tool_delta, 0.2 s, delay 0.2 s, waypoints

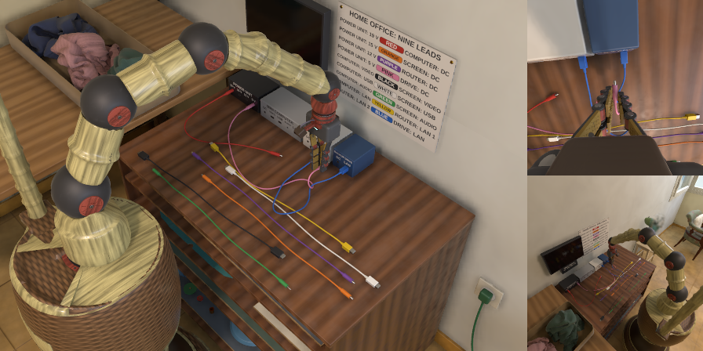R 136 1280 1307, 0 100 -1, 62 -1 -78, 9. Base. Camera 2063, -2 71 70, 100 2 0

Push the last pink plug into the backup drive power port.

R527486542501500492496 B500501500
